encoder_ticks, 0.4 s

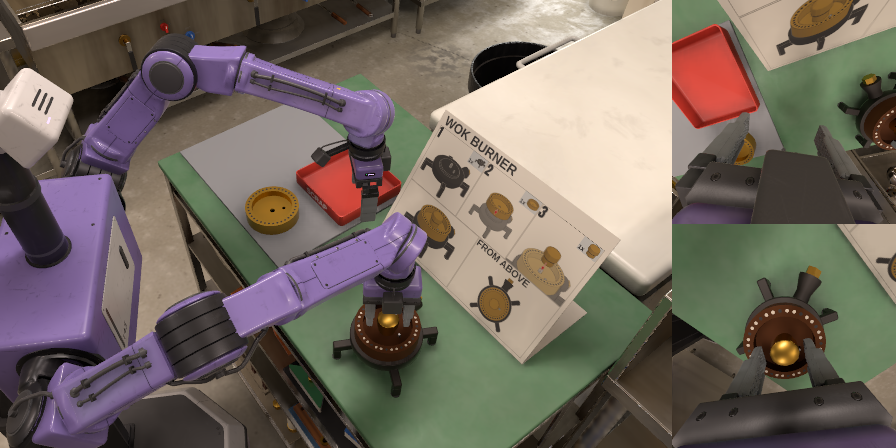R joints 132 3 36 68 -4 -86 158, 585 -79 115, 0 0 -100, 99 -17 0, 54. L joints 144 4 17 73 12 -88 42, 581 170 166, 0 0 -100, 0 -100 0, 94. Torso joints 686. Base. Camera 408 -650 1056, 9 64 -76, 99 -14 0
3548,2084,2454,2824,2002,1064,3845,54,3688,2088,2247,2874,2187,1049,2525,94,686,0,0,2048

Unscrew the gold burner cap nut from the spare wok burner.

3541,2082,2449,2830,1994,1083,3839,54,3687,2088,2247,2874,2187,1049,2525,94,686,0,0,2048
